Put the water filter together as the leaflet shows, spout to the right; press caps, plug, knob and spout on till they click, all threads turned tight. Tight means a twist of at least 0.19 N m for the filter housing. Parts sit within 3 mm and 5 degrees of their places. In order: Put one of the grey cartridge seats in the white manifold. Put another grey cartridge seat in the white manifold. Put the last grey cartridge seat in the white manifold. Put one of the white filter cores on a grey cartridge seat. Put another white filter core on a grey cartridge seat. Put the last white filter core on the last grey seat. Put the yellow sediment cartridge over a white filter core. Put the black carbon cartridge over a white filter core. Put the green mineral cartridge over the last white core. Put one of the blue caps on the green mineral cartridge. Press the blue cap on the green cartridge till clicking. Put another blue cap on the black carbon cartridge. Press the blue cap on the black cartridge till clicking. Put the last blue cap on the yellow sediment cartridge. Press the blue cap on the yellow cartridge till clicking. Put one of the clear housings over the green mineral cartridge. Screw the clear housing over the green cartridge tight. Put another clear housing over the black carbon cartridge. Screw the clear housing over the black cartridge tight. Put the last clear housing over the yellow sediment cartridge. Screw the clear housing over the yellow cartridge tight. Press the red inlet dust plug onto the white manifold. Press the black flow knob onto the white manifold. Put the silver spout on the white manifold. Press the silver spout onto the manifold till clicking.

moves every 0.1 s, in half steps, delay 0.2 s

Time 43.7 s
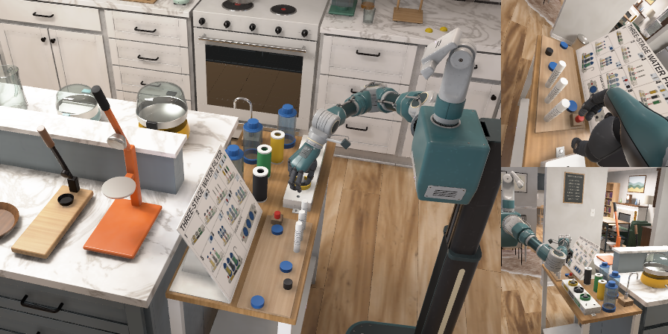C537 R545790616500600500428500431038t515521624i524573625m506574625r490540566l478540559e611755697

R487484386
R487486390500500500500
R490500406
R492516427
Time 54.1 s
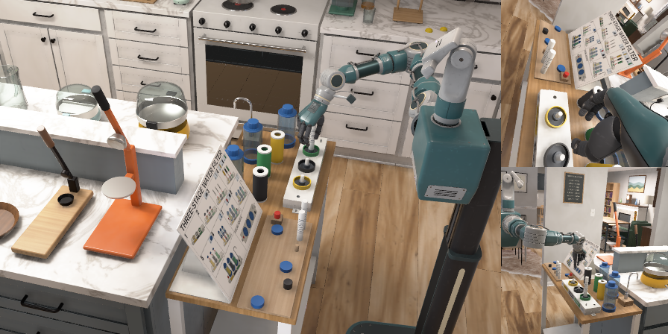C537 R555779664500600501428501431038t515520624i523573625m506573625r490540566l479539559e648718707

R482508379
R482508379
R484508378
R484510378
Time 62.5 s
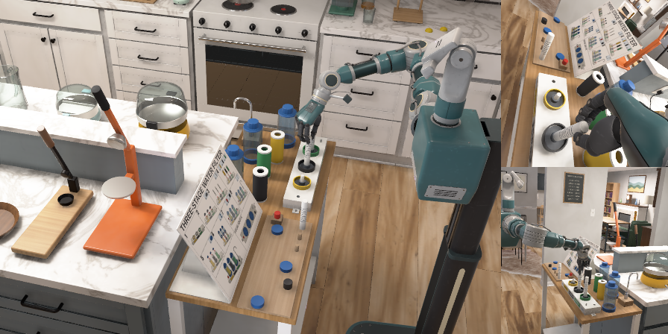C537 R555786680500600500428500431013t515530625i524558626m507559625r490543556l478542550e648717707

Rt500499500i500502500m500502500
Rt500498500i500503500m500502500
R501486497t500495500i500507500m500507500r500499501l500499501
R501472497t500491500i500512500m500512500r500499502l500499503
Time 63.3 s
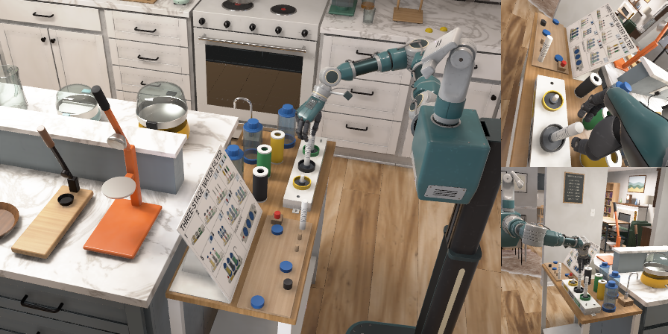C537 R555781679500600500428500431036t515520625i524571626m507571625r490542558l478540553e649716707

R489504394500492500500
R487510386500492500500
R487512381500492500500r500500501l500500502
R489512380500490500500e436584493
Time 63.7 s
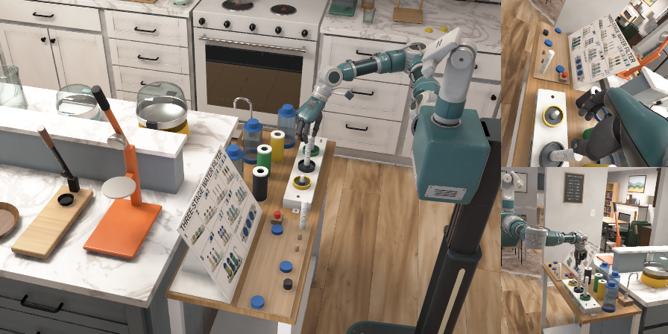C537 R553777666500600500430500429038t515520625i523573626m507573625r490540565l478540557e646721708

R489514380500490500500e429580487
R490514382500490500500l501499501
R490514382500492500500
R490514382499492503500
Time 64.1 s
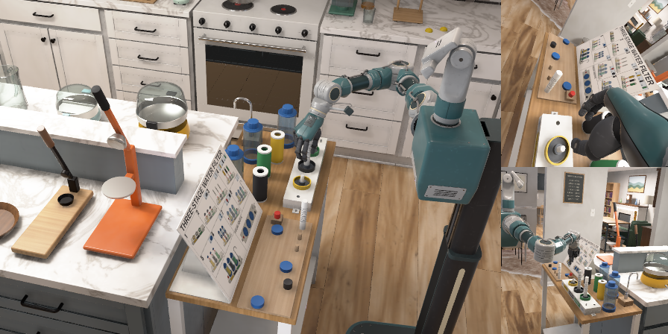C537 R551780643500600500435500424038t515520625i523573626m507573625r490540566l478540559e633738706

R490514382499492503500
R491516384500490500500
R492522401500492500500
R493532424500494500500
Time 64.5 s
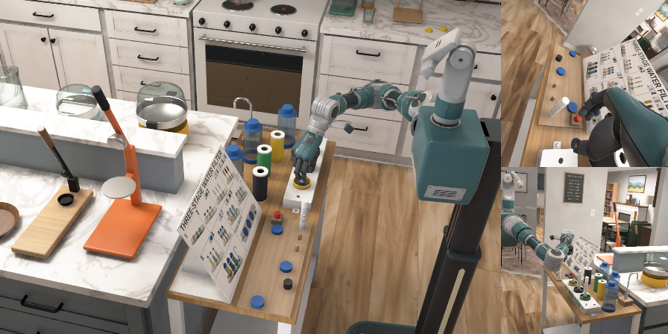C537 R548783620500600500439500421038t515520625i523573626m507573625r490540566l479539559e615753699

R497534458
R502530484
R503518497
hold
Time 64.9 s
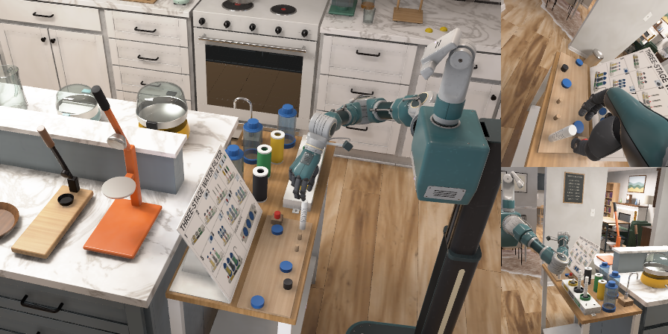C537 R546789605500600500443500418038t515520625i523573626m507573625r490540566l479539559e604763689

R501500497
hold
hold
R504518498t500507500i500494500m500495500
R504534498
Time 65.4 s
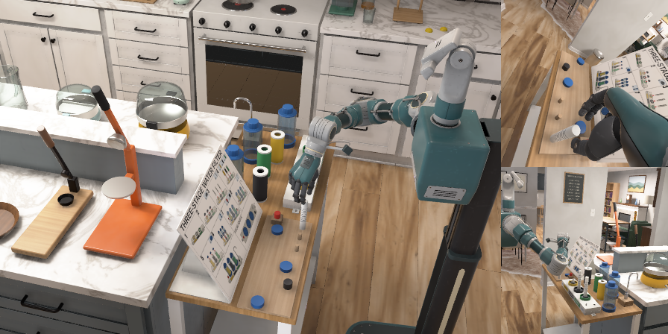C537 R546791604500600500443500418038t515520625i523573626m507573625r490540566l479539559e604764689

R502538499t500507500i500494500m500495500
R501528497t500506500i500494500m500494500
R501516497t500506500i500494500m500495500
Rt500506500i500494500m500494500
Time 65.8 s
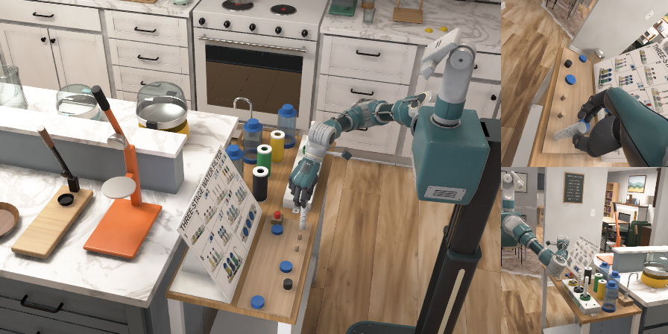C537 R546797605500600500443500418025t515527625i523567626m507568625r490540566l479539559e606765689

Rt500506500i500494500m500494500
Rt500503499i500498499m500499499
Rt501509497i499496498m499497498r500500499l500500499
Rt501516494i499494497m499495497r500500497l500500498
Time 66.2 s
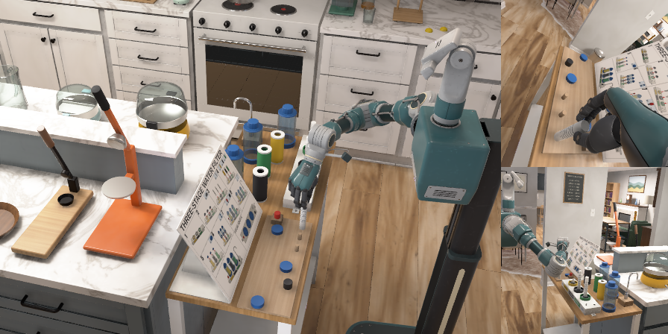C537 R546798605500600500443500418015t515531626i524561626m507562626r490540566l479539559e607766689

Rt502520493i499491497m499492497l501500497
Rt502518494r500500497
Rm500491496r500500497l501501497
R503492497i498491497
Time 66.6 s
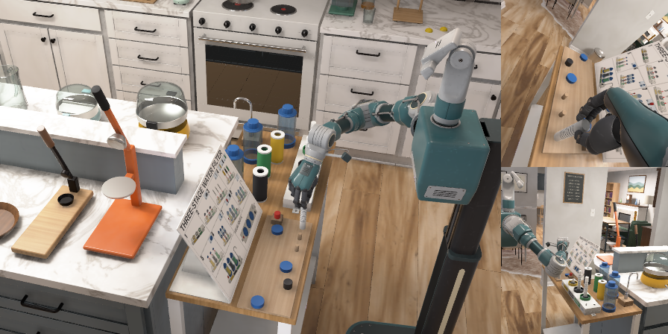C537 R546798605500600500443500418013t515534624i524561625m506563625r490540563l479539557e607766689

R503482497r500500497l500500498
R501466497r500500497l500500498
R502452499
R502444519r499501498l500501498
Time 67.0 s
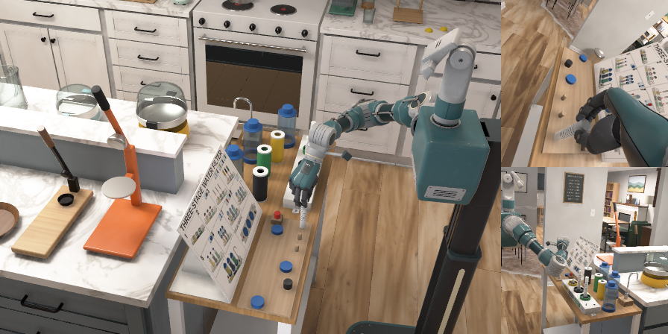C537 R546796605500600500443500418013t515534624i524560625m506562625r491540560l479539554e607765689

R503446551
R506454583
R508460599r500501499l500501499
R507464606
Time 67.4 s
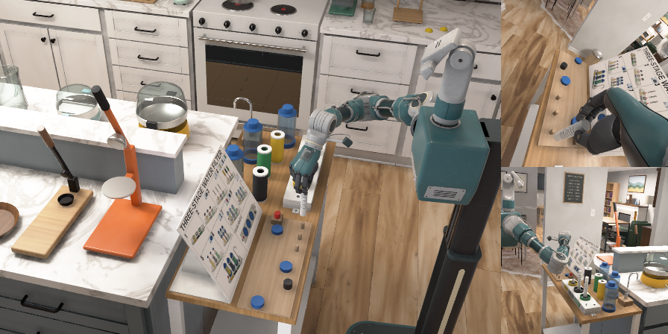C537 R546786611500600500443500418013t515534624i524560625m506562625r490541558l479540552e607760692

R505464607
R505464607r500501499l500501499
R507464606
R506474598
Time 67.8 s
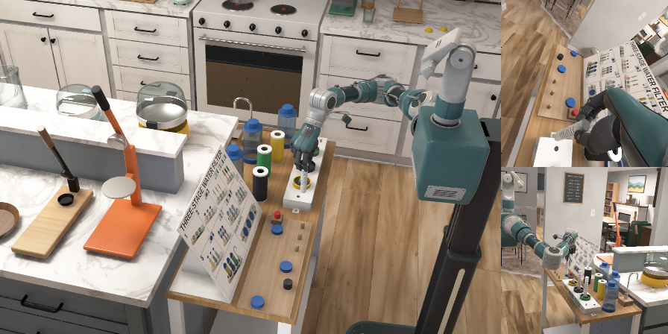C537 R548778633500600500443500418013t515534624i524560625m506562625r490542557l478541551e621748702

R506490583
R504510555
R502522525
R502522504
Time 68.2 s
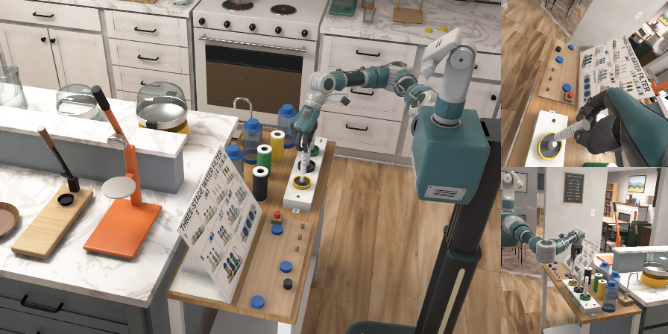C537 R549775652500600500443499418013t515534624i524560625m506562625r490542556l478542551e633737707

hold
hold
hold
hold
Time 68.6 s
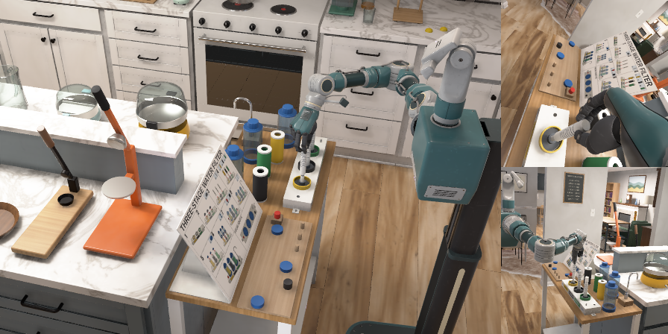C537 R549778654500600500443500418013t515534624i524560625m506562625r490542556l478542551e635736707

R501502497
R503506497
R503510497
R503508497
R501506497
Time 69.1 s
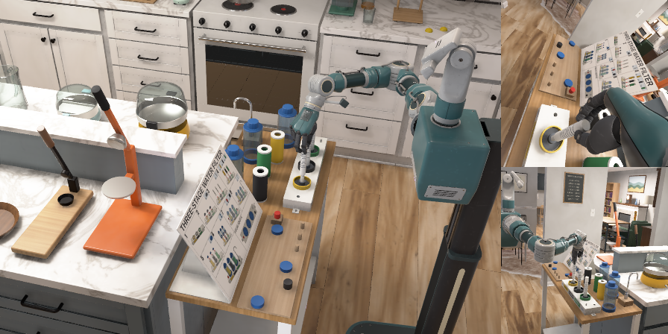C537 R549779654500600500443500418013t515534624i524560625m506562625r490542556l478542551e635736707

R501506497
R501506497
R503506497
R503508497
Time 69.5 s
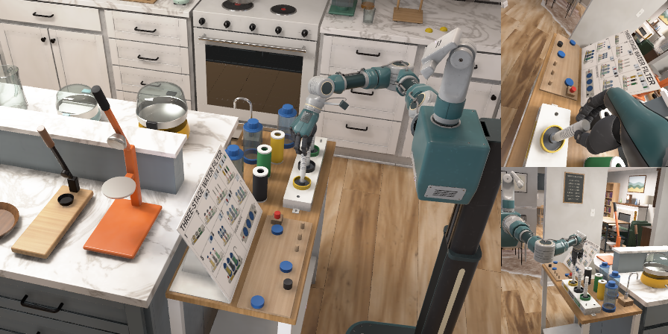C537 R549780654500600500443500418013t515534624i524560625m506562625r490542556l478542551e635736707

R503510497
R501510497
R501510497
R501510497
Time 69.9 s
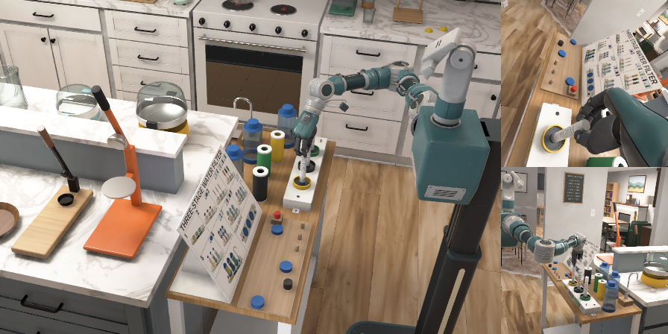C537 R549782654500600500443500418013t515534624i524560625m506562625r490542556l478542551e635737707

R501510497
R501510497
R503510497
R503508497
